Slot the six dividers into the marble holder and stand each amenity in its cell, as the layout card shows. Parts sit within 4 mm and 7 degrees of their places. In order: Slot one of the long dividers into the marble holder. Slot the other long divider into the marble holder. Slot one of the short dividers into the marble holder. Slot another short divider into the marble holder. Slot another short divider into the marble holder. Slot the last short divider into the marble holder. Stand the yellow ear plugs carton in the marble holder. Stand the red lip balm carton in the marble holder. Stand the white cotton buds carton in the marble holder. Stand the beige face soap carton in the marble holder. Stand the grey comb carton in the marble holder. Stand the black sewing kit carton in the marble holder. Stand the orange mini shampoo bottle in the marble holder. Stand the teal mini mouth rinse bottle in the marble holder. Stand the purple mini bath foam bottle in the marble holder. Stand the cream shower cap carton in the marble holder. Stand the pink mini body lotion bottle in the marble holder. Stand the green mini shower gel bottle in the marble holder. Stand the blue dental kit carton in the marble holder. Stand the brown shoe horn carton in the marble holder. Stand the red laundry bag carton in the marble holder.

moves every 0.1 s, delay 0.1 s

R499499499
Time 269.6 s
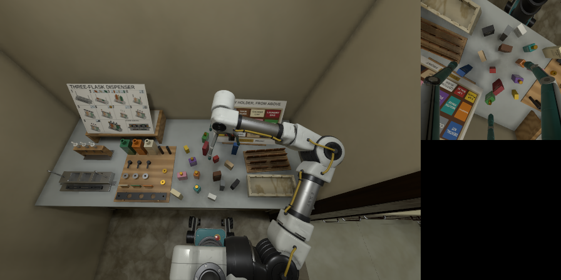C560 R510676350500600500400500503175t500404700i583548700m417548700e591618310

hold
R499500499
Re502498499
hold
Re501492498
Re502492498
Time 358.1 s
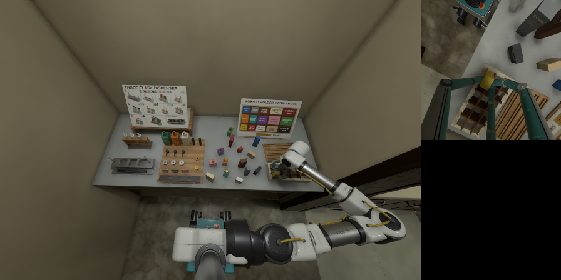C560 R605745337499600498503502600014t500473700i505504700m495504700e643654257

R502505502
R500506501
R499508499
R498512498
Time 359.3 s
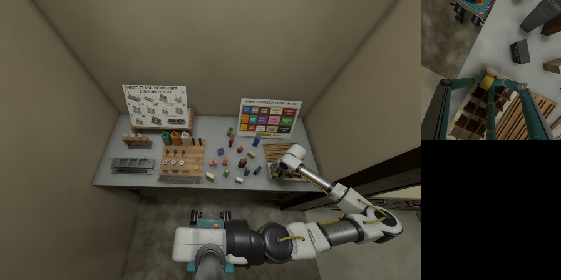C560 R605755337499600499503501600014t500473699i505504700m495504699e643656258

Ri507504498m493504498
R499500499t500487500i507504498m493504498
Rt500498500i511506501m490506501
Rt500504500i506503502m494503502
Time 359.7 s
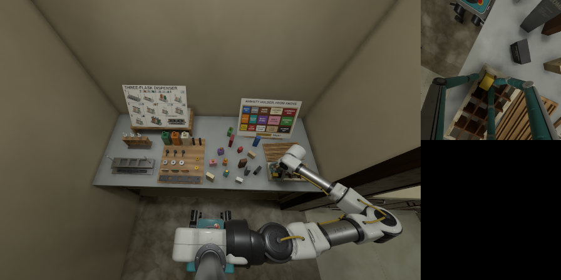C560 R605755337499600498503502600034t500460699i513508697m487508697e642656258

Rt500506500m497501502
Ri499499501m498500503
Rm498499503
Ri499499500m497500503
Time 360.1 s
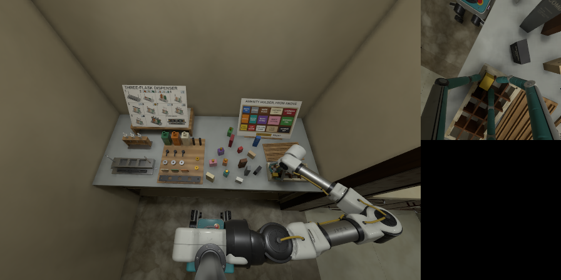C560 R605755337499600499503501600036t500466699i518511700m485510699e643656258

Rm495500502
Rm493501501
Rm491502500
Rm490503499
Rm489503499
R499493500
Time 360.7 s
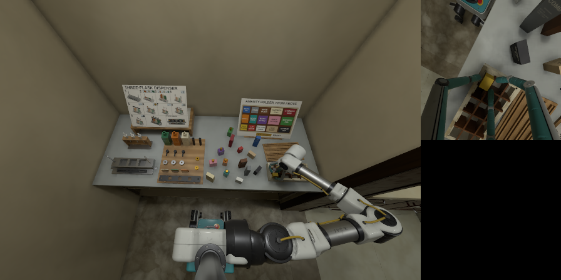C560 R605755337499600499503501600038t500466699i517510700m481510699e643656258

R498482501m497502502
R490468508500499500500m505500502
R478457519500497500500m508498501
R463457531500493500500m507498499e493491539
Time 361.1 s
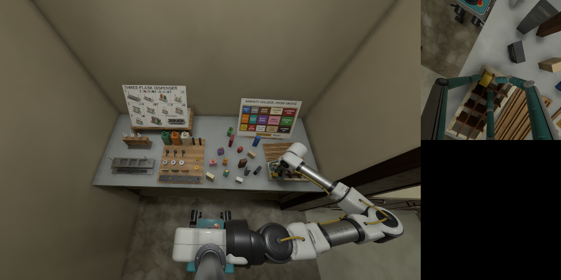C560 R604749339499600499502501600040t500466699i517510700m478512701e642655258

R452464542500489500500
R445475548500485499500m501499499
R442484551500482499500
R440491553501480499500
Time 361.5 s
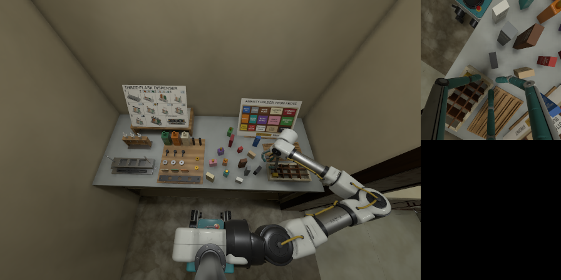C560 R589738352499600499489501599036t500466699i517510700m483510699e639652273

R440497553501480500500
R440502553501480500500e460501565
R440508553501481500500e456503562
R443516550501483500500e455507555
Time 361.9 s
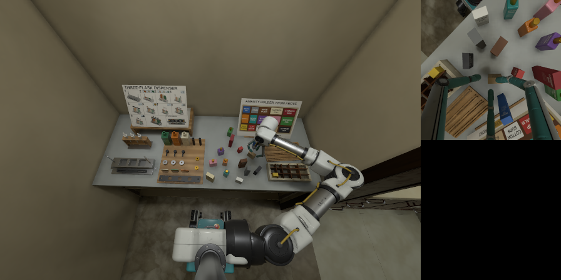C560 R570737370500600498467502594036t500466699i517510700m483510699e627652297

R449526544502487500500e456513548
R461532533502491500500
R476533519
R488525509
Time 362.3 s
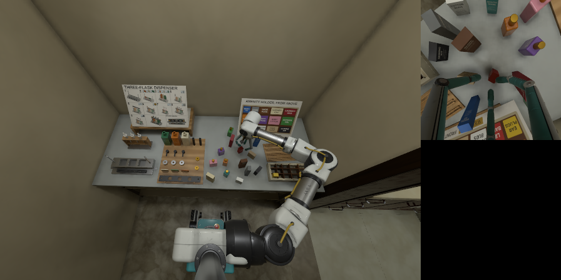C560 R555746384501600499453501588036t500466699i517510700m483510699e613655314

R496514502
R498505500
hold
hold
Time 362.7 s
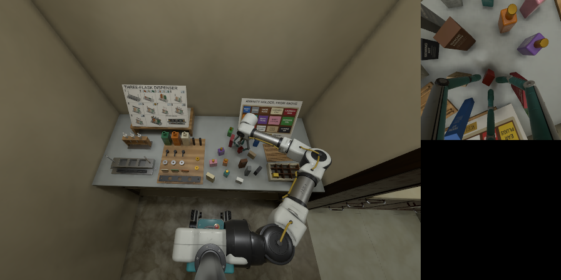C560 R553751385500600500453500588036t500466699i517510700m483510699e610658316

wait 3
R498500500
R498502501
R498507501
R498512501
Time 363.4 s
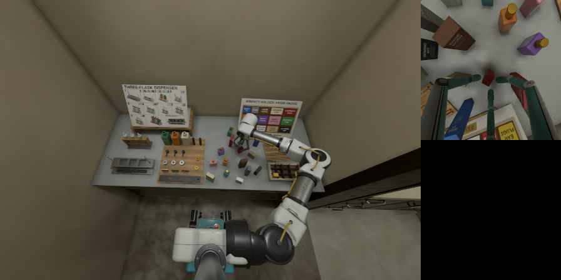C560 R553751386500600500453500588036t500466699i517510700m483510699e610658316

R499514500
R499512499500500500500
R499507499
hold
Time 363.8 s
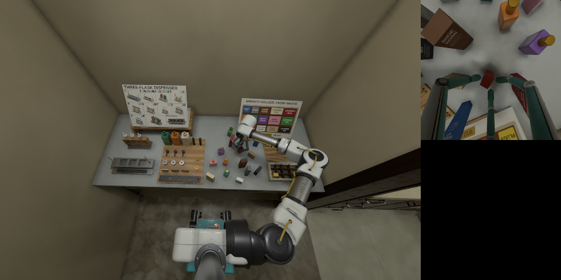C560 R552756386500600500453500588036t500466699i517510700m483510699e609661317

hold
hold
hold
Rt500509500i491495500m508495501
hold
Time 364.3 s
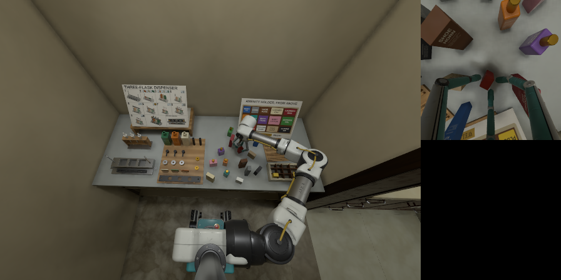C560 R552757386500600500453500588036t500466699i517510700m483510699e608661317

Ri491494500m509495500
Rt500504500i493495499m509495499
Rt500507499i491493498m512493497
Rt500510499i490492497m512492497
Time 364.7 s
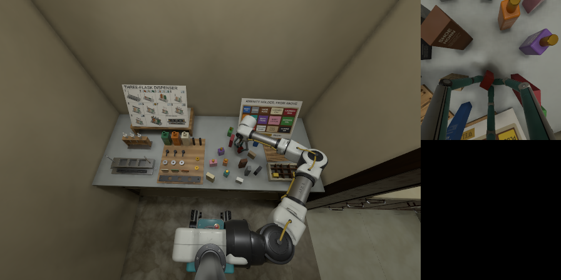C560 R552757386500600500453500588018t500472700i508505700m492505700e608661317

Rt500513498i490491496m510491496
Rt500515497i490490495m509490495
Rt500517495i491489494m506490495
hold
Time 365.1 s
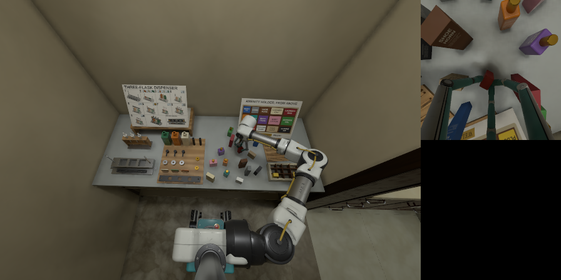C560 R552757386500600500453500588014t500473701i506504700m496504700e609661317

hold
hold
R500487498
R502474497
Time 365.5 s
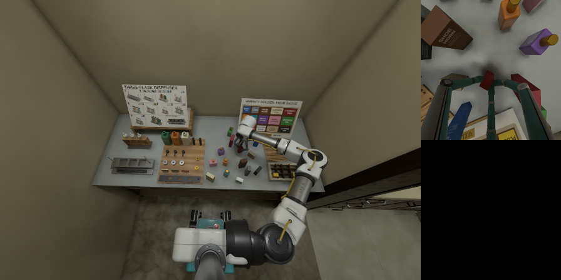C560 R552757386500600500453500588014t500474700i505504700m495504700e609661317

R511454490500501500500e516478488
R521443481500502500500e526472478
R537442469499506501500e537473465
R550452458498510502500e546480450
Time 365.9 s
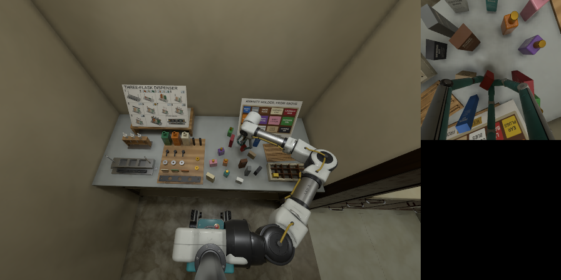C560 R557743383500600500454500589014t500474700i505504700m495504700e613656313

R561466451497513502500e548487441
R566477447497516502500e547493433
R567488445497518502500e542498430
R568494444497519503500
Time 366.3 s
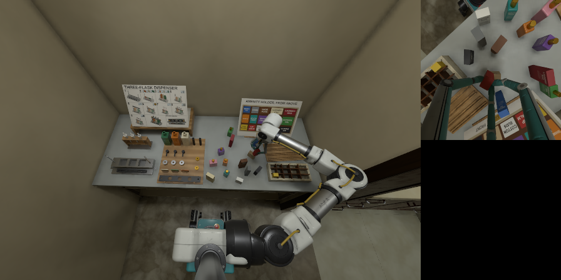C560 R577732367497600499468501595014t500474700i505504700m495504700e628650295

R568497444497519503500
R568498444498518503500
R566498445498517503500
R562501448498515502500
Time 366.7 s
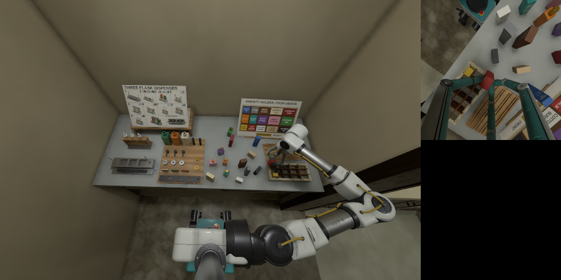C560 R599731349493600497489502599014t500474700i505504700m495504700e640651270

R548512459498512502500
R533524472499508501500
R517529486499505500500
R507527494
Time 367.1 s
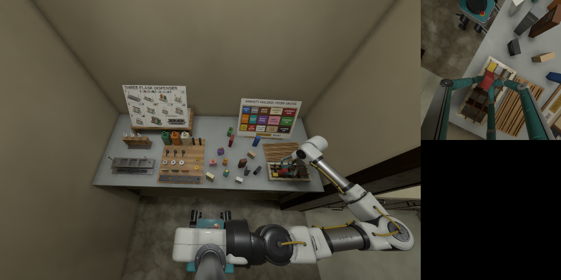C560 R615736337490599497502503600014t500474700i505504700m495504700e643652251

R501518497
hold
hold
hold
